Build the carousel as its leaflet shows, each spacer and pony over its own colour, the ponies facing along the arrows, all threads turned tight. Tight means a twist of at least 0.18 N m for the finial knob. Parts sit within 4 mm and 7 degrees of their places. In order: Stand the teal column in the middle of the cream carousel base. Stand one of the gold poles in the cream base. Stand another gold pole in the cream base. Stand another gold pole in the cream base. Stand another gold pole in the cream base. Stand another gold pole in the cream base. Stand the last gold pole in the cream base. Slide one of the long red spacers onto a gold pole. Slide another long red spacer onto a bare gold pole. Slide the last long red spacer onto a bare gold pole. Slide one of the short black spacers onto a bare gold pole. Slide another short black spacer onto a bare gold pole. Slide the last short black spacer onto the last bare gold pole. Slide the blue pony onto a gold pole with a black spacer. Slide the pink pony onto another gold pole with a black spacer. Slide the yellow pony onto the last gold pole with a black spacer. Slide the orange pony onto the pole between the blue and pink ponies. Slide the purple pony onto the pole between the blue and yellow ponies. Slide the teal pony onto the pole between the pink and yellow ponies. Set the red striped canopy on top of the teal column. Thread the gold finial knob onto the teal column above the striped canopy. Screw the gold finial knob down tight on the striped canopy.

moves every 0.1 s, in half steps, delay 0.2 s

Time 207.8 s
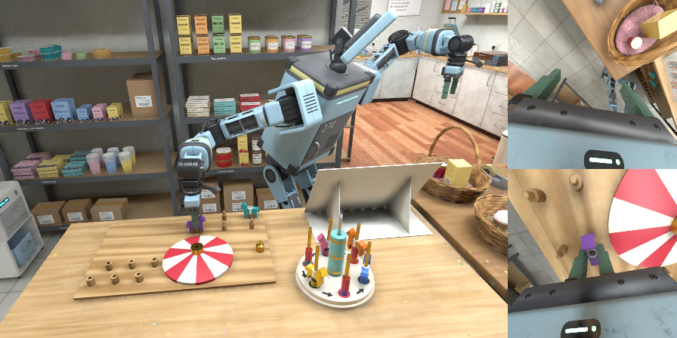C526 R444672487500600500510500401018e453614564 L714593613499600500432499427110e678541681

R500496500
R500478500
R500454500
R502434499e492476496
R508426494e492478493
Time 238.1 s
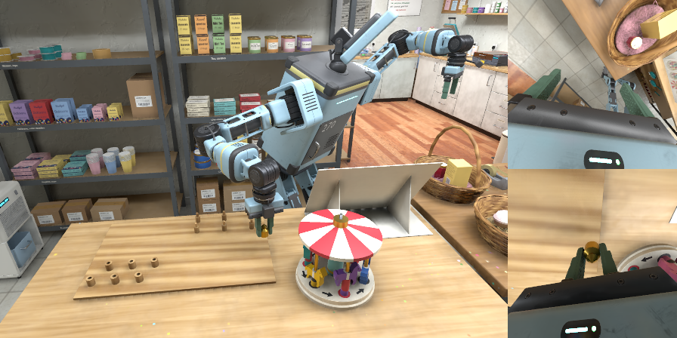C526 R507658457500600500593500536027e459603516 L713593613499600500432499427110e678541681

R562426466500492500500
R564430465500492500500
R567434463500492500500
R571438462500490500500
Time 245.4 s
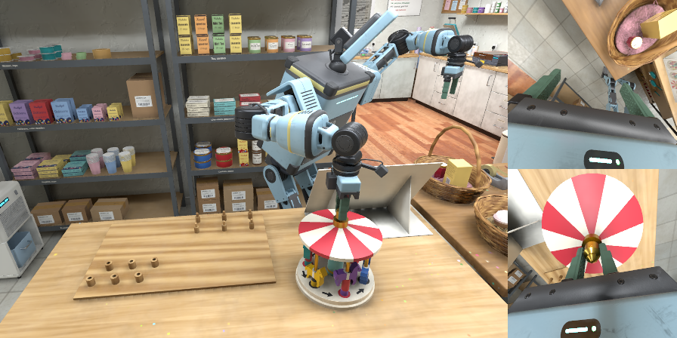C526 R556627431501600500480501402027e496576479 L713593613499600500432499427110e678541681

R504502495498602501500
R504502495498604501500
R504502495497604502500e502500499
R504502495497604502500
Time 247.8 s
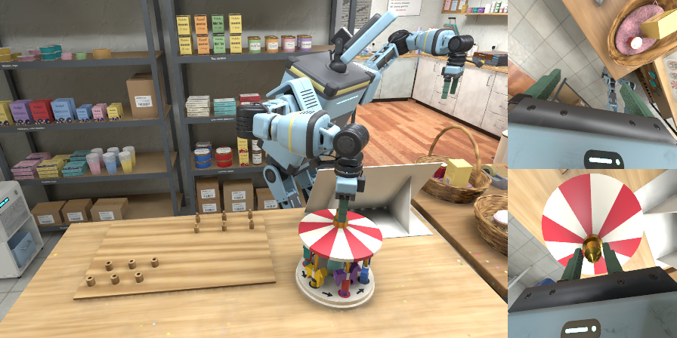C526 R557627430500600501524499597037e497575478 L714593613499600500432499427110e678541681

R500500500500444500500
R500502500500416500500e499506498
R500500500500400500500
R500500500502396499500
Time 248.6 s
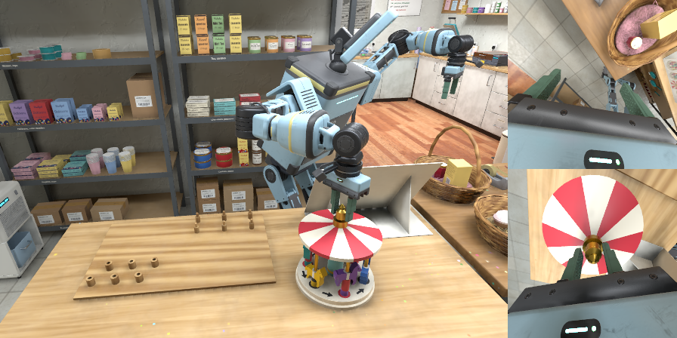C526 R557627430500600500423500564037e496575478 L714593613499600500432499427110e678541681

R500502500503396500500
R502500499502396499500
R500500500502394499500
R500500500500394500500e497506500
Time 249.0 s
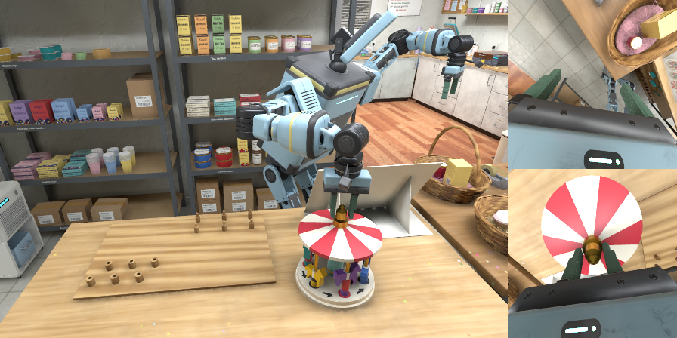C526 R557627430500600501401500490037e497576478 L714593613499600500432499427110e678541681

R500500500500394500500
R500500500502394499500
R500498500502396499500 L500500500
R500500500502396499500
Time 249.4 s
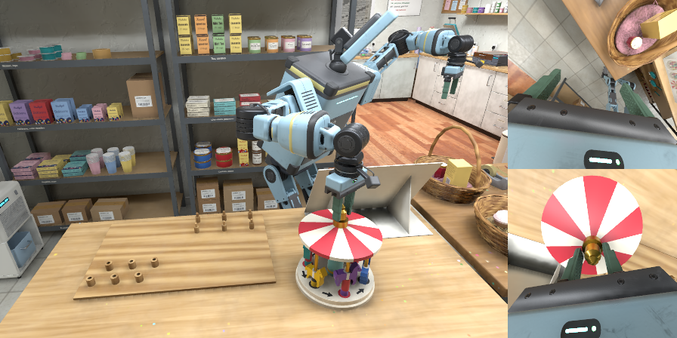C526 R557627430500600500439500421037e497576478 L714593613499600500432499427110e678541681

R500500500502394499500e499506498
R500500500500394500500
R500502500500394500500
R500500500502396499500
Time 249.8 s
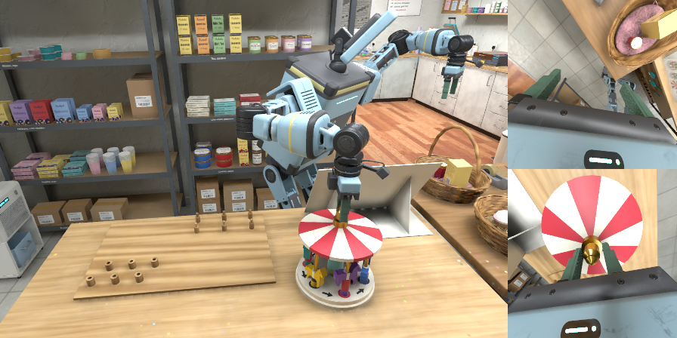C526 R557627430500600500514500401037e497577478 L714593613499600500432499427110e678541681

R500500500502396499500
R500500500500394500500e499504498
R500500500500394500500
R500500500501396502500
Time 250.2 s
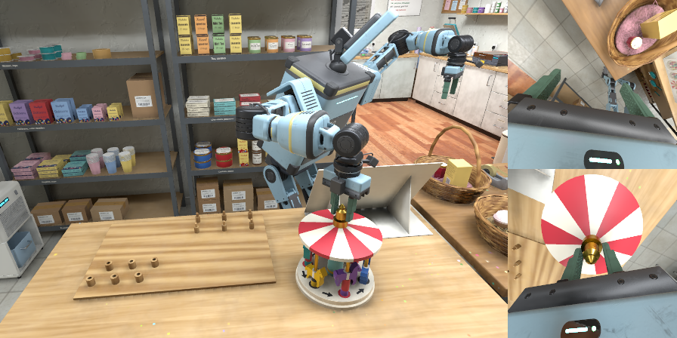C526 R557627430500600500581500441037e496577478 L714593613499600500432499427110e678541681

R500500500503396500500
R500500500502394499500e499504498
R500500500500402500500
R498500501500418500500
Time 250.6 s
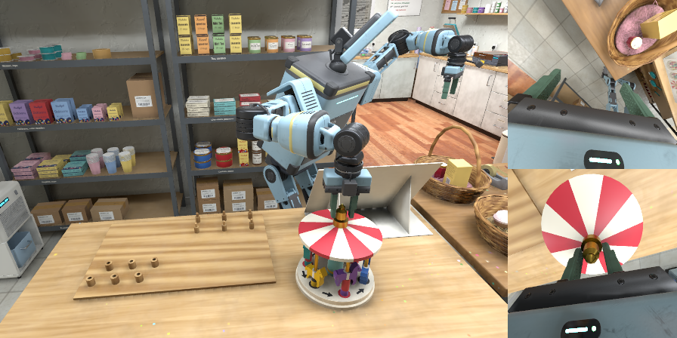C526 R557627430500600500599500517037e497577478 L714593613499600500432499427110e678541681

R500500500500444500500
R500500500500474500500
hold
hold
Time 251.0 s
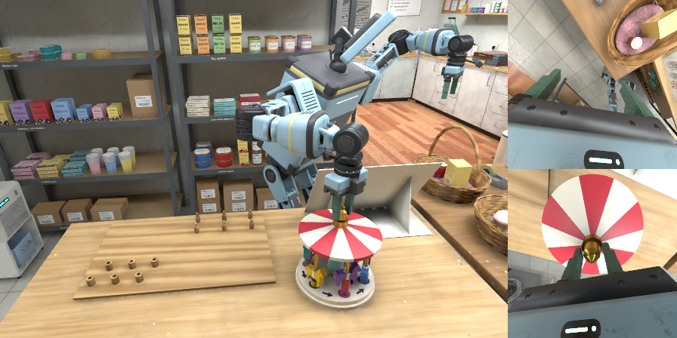C526 R557627430500600500576500564037e496577478 L714593613499600500432499427110e678541681

R499500498500502500463
hold
R500500500
hold
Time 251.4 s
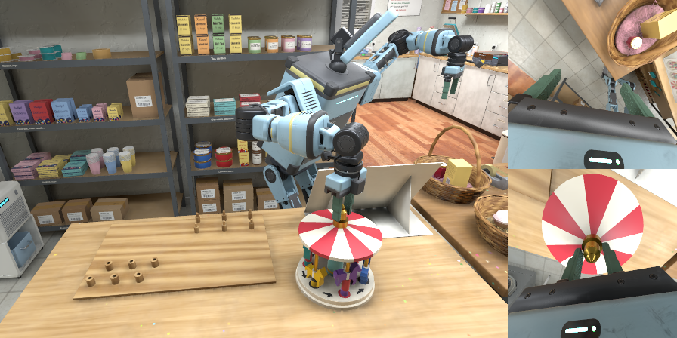C526 R557627430500600500576500565028e496577478 L714593613499600500432499427110e678541681

hold
hold
R500500500500520500500
R500500500500544500500
R500500500500572500500
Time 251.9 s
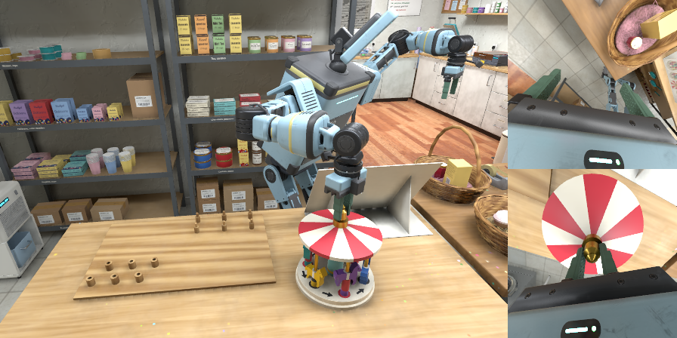C526 R557627430500600500580500560027e496577478 L714593613499600500432499427110e678541681

R500500500500594500500e500504497
R500500500498602501500
R501500502498604501500
R503500500498606501500
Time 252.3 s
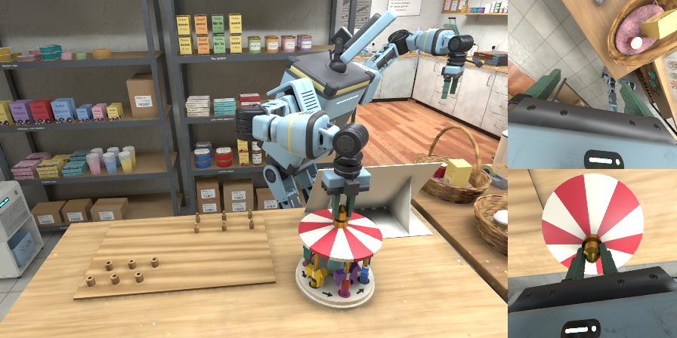C526 R557627430500600500600500499027e496577478 L713593613499600500432499427110e678541681

R503500500498606501500
R503500500498604501500e500504497
R503500500498604501500
R504500499498606501500
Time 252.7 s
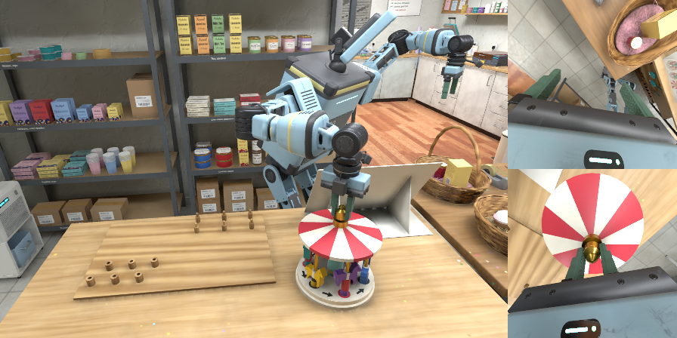C526 R556627430500600500569500428027e496577478 L713593613499600500432499427110e678541681

R504500499498606501500
R504500499498604501500
R506500498498606501500e502502499
R506500498498606501500
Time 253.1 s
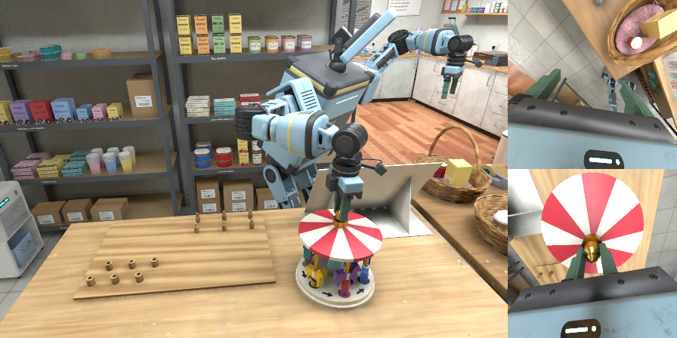C526 R556627431500600501496501400027e496576478 L713593613499600500432499427110e678541681

R505502496498606501500
R505502496497604500500
R504502495497604502500
R504502495497606502500e500504497
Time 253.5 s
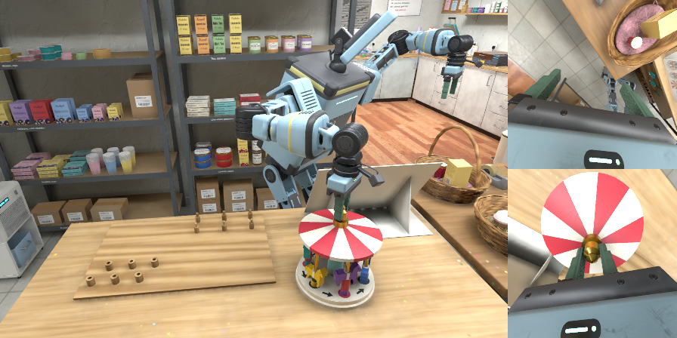C526 R556627431500600501426501433027e496576478 L713593614499600500432499427110e678541681

R504502495497606502500
R501502494497606502500
R501502494497606502500
R502502493497606502500
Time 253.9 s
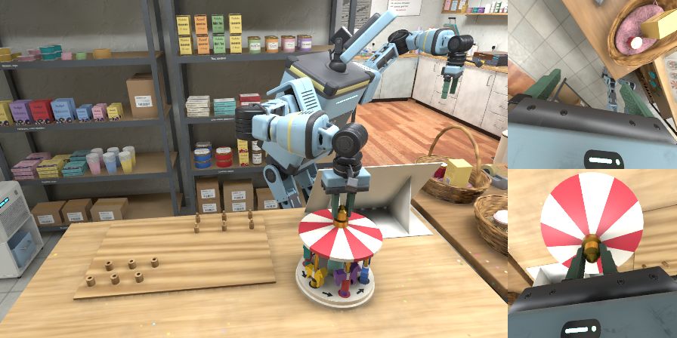C526 R557627431501600501400501507027e496576478 L713593614499600500432499427110e678541681

R502502496500606503500
R501502494500606503500e503502498
R501502494500604503500
R499502496500606503500
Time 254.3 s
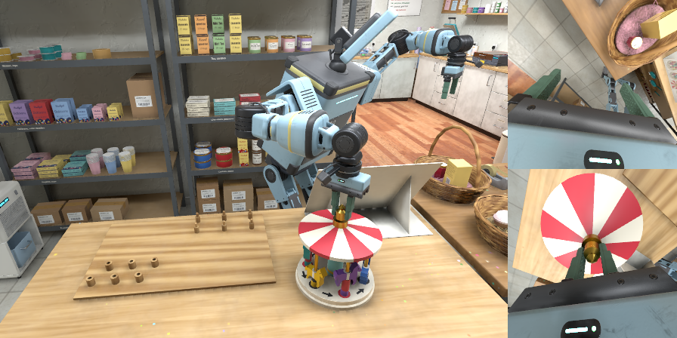C526 R557627431501600500436500577027e496576478 L713593613499600500432499427110e678541681

R500502497500604503500
R500502497500590503500
R500502497498570501500e500506497
R499502498498540501500
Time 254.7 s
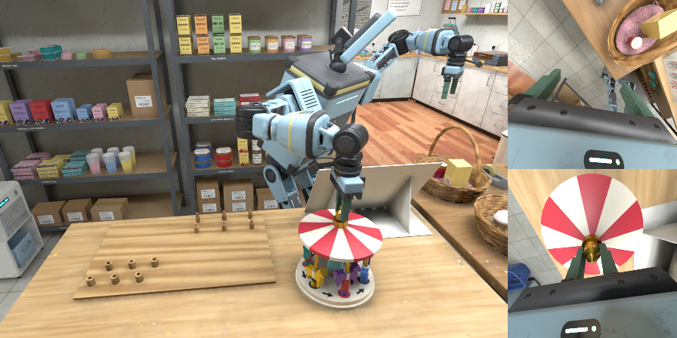C526 R557627431500600500506500600027e496575478 L713593613499600500432499427110e678541681

R499500498500514500500
hold
hold
R499500498498500501510
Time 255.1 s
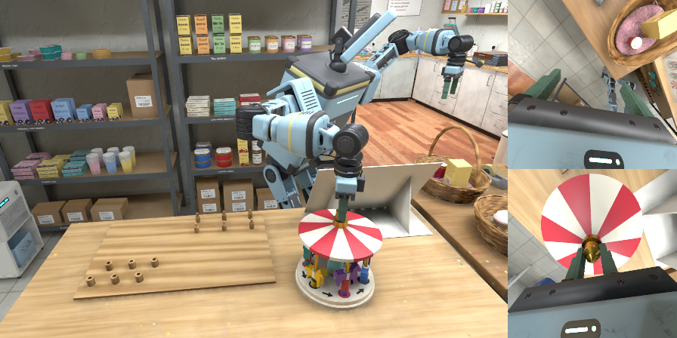C526 R557627431500600500524500597027e496576478 L714593613499600500432499427110e678541681

hold
hold
hold
R501500502500496500500
R501500502500480500500
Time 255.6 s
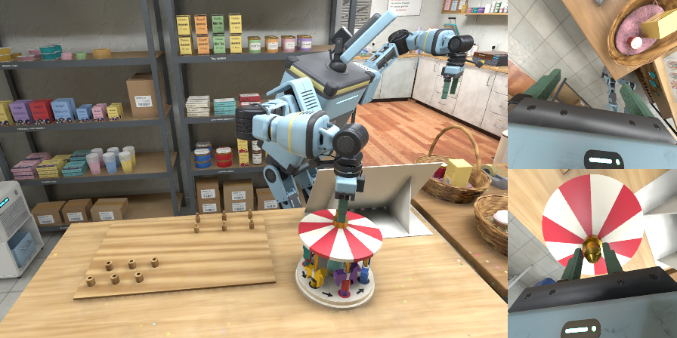C526 R557627430500600500524500597037e496576478 L713593613499600500432499427110e678541681

R500500500502458499500
R500500500502430499500
R500502500500406500500
R500502500501396502500
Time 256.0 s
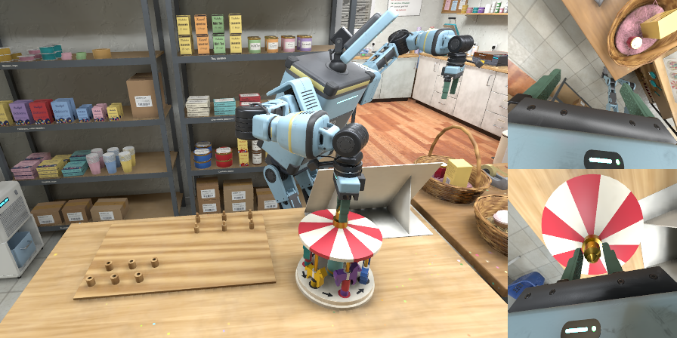C526 R557627430501600500492500600037e496576478 L714593613499600500432499427110e678541681

R500500500501394502500
R502498499502394499500e499508498
R500500500502396499500
R498502501500396500500
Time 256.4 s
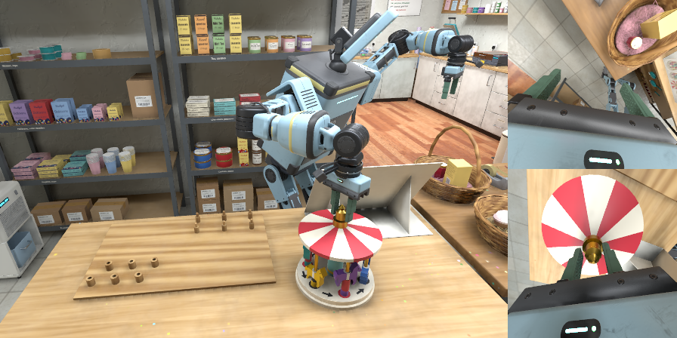C526 R557627430500600500430500571037e497575478 L714593613499600500432499427110e678541681

R500498500500394500500
R500500500502394499500
R502500499502394499500
R500500500500396500500
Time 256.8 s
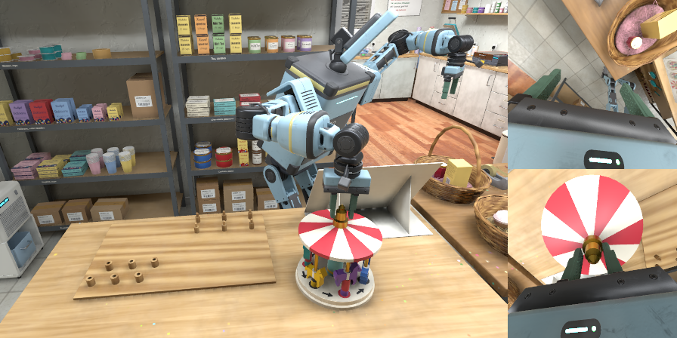C526 R557627430500600500401500489037e496576478 L714593613499600500432499427110e678541681

R500500500500396500500e499506498
R500500500502394499500
R500502500502394499500
R500500500500394500500
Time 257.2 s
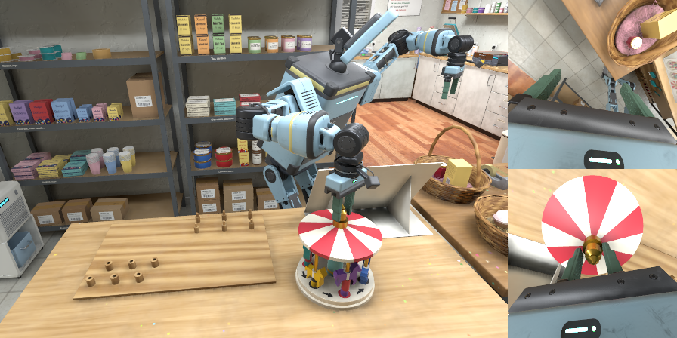C526 R557628430500600500438500421037e496576478 L714593613499600500432499427110e678541681

R500500500500394500500
R500500500502396499500e500504497
R500500500502396499500
R499500498500394500500
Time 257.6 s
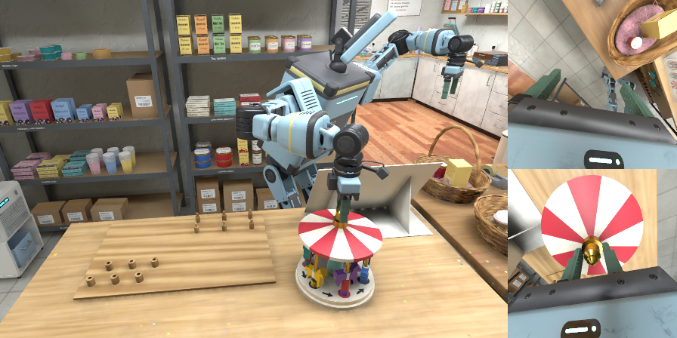C526 R557627430500600500514500401037e496576478 L714593613499600500432499427110e678541681

R500500500500394500500
R500500500501394502500e500506497
R500500500501396502500
R500500500502396499500
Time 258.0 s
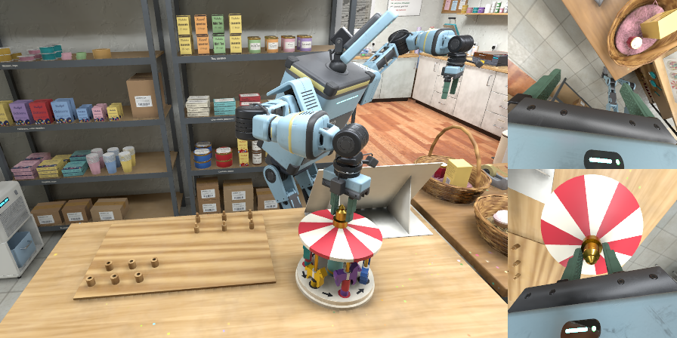C526 R557627430500600500581500441037e496577478 L714593613499600500432499427110e678541681

R500498500502394499500
R500500500500394500500
R500500500500398500500
R500500500501410502500e500504497
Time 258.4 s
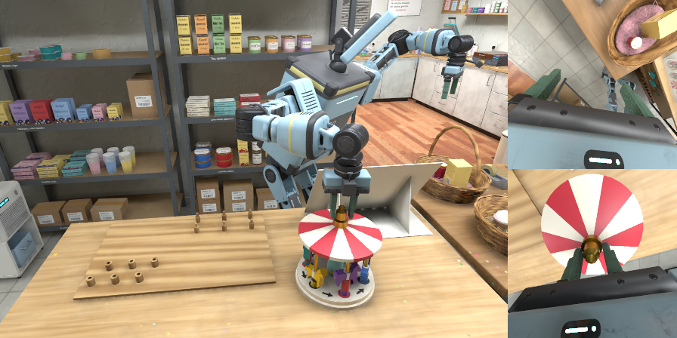C526 R557627430500600500599500517037e496577478 L713593613499600500432499427110e678541681

R500500500503428500500
R500502500502460499500
hold
R500500500498498501500
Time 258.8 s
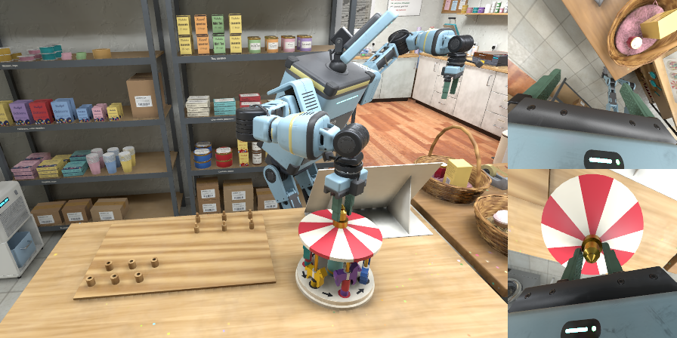C526 R557627430500600500577500564037e496577478 L714593613499600500432499427110e678541681

R500500500500500500463
R500500500
hold
hold
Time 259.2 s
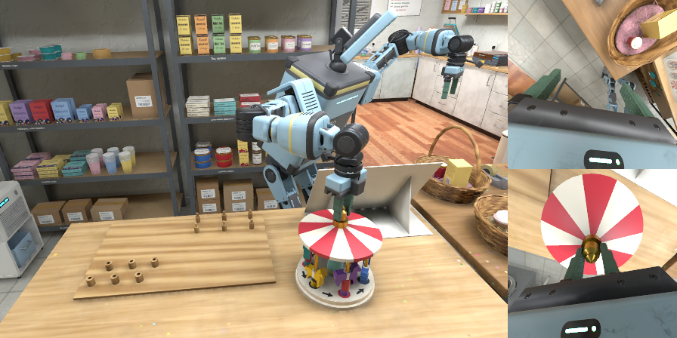C526 R557627430500600500576500565027e496577478 L713593613499600500432499427110e678541681

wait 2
R500500500500520500500
R500500500500544500500
R501500502498572501500
R501500502498594501500
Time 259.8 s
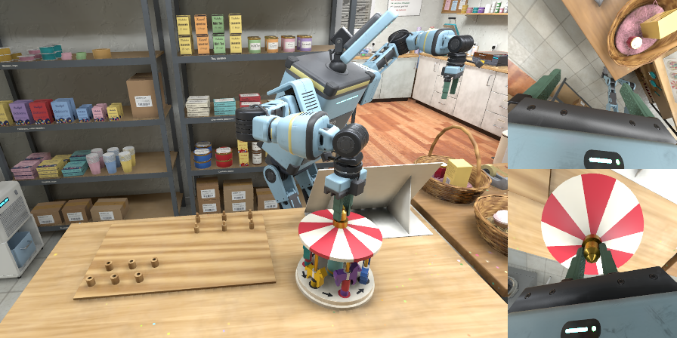C526 R557627430500600500583500556027e496577478 L713593613499600500432499427110e678541681

R501500502498602501500e500504497
R501500502498604501500
R501500502498606501500
R504500502498606501500
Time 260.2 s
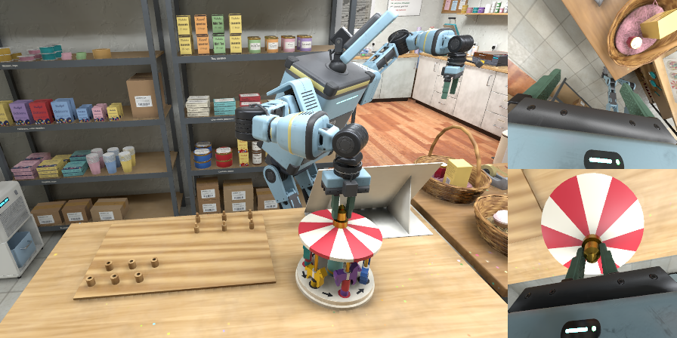C526 R556627430500600500599500490027e496577478 L713593613499600500432499427110e678541681

R504500502498606501500
R504500502500606500500
R506500501500606500500e500504497
R506500501498606501500
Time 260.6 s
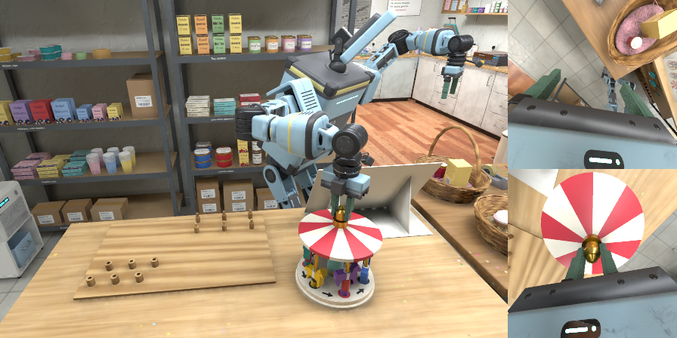C526 R556628430500600500561500421027e496576478 L713593613499600500432499427110e678541681

R504500499498606501500
R506500498497604500500
R506500498497604500500
R506500498497606500500e502500499
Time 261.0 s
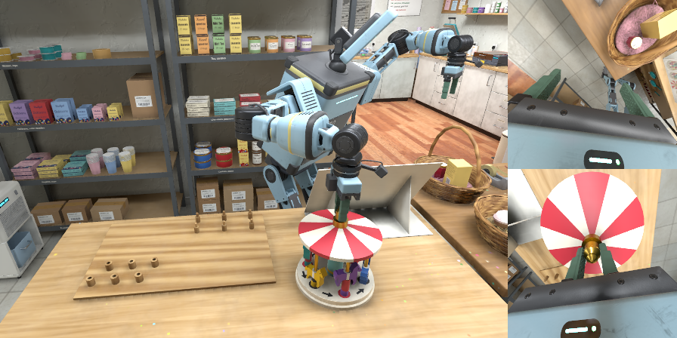C526 R556628431500600501486500401027e496576478 L713593613499600500432499427110e678541681

R505500496497606500500
R505500496497606500500
R505500496497606502500e502500499
R504500495497606502500
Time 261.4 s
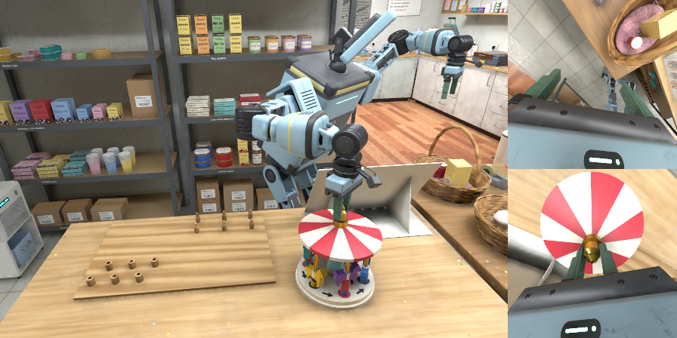C526 R556628431500600501419501441027e496576478 L713593614499600500432499427110e678541681

R504500495497606502500
R504500495497606502500
R504500495497606502500e503500498
R502500496497606502500
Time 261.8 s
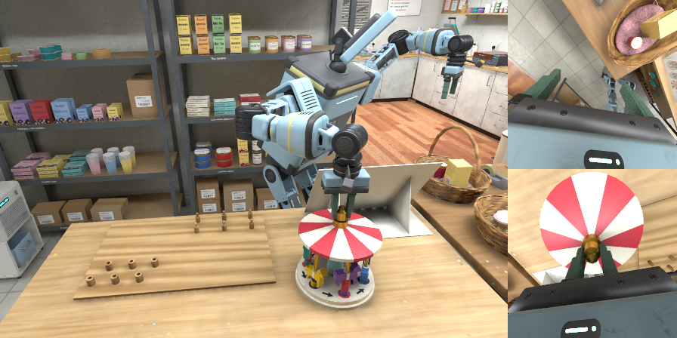C526 R557628431500600501401500517027e496576478 L713593614499600500432499427110e678541681

R501500494498606501500
R502500496498606501500
R500500497498606501500e502504496
R500500497498602501500
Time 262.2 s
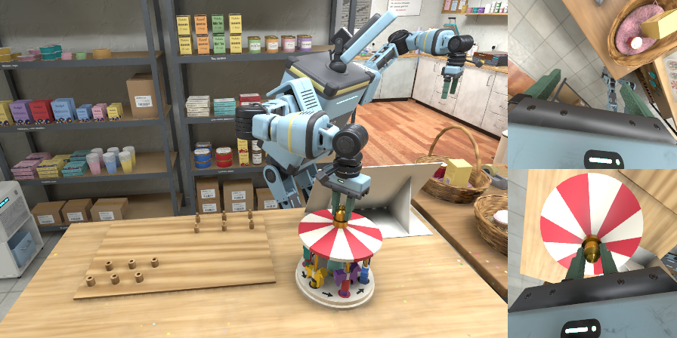C526 R557628431500600500444500583027e496576478 L714593613499600500432499427110e678541681

R500500497498590501500
R500500497498572501500
R499500498498540501500
R499500498498514501500
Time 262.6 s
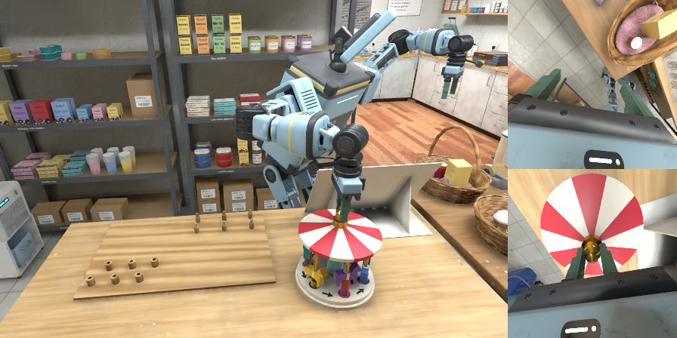C526 R557628431500600500512500599027e496576478 L714593613499600500432499427110e678541681

hold
hold
R500500500498500501510
R500500500498500501509
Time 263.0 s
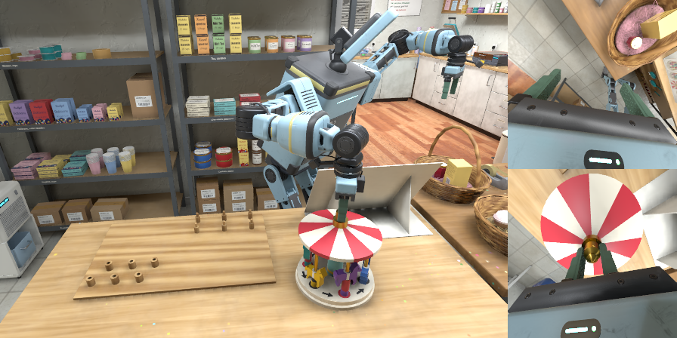C526 R557628430500600500524500597027e496576478 L714593613499600500432499427110e678541681

hold
hold
R500500500500496500500
R500500500500480500500
